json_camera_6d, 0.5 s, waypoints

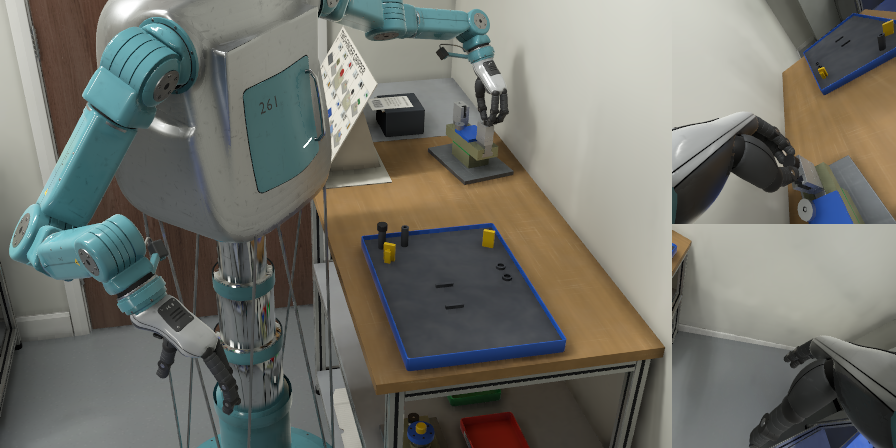R -188 217 1176, 1 85 52, 86 26 -44, 96, tips 15 -12 123, 21 106 124, 4 106 125. L 368 -257 2107, 1 86 52, -53 -44 73, 14, tips 14 -32 124, 24 -62 126, 6 -62 125. Base. Camera 1888, -1 -85 -52
{"right": {"position": [-0.188, 0.217, 1.176], "rotation": [0.509, -0.451, 0.733, 0.860, 0.258, -0.439], "gripper": 0.096, "thumb": [0.015, -0.012, 0.123], "index": [0.021, 0.106, 0.124], "middle": [0.004, 0.106, 0.125]}, "left": {"position": [0.368, -0.257, 2.107], "rotation": [-0.847, 0.281, -0.452, -0.532, -0.436, 0.726], "gripper": 0.014, "thumb": [0.014, -0.032, 0.124], "index": [0.024, -0.062, 0.126], "middle": [0.006, -0.062, 0.125]}, "base": [0.000, 0.000, 0.000]}

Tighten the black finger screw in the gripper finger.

{"right": {"position": [-0.188, 0.217, 1.176], "rotation": [0.509, -0.451, 0.733, 0.860, 0.258, -0.439], "gripper": 0.096, "thumb": [0.015, -0.012, 0.123], "index": [0.021, 0.106, 0.124], "middle": [0.004, 0.106, 0.125]}, "left": {"position": [0.368, -0.256, 2.108], "rotation": [-0.558, 0.433, -0.708, -0.830, -0.285, 0.480], "gripper": 0.019, "thumb": [0.015, -0.031, 0.124], "index": [0.023, -0.065, 0.126], "middle": [0.007, -0.065, 0.125]}, "base": [0.000, 0.000, 0.000]}
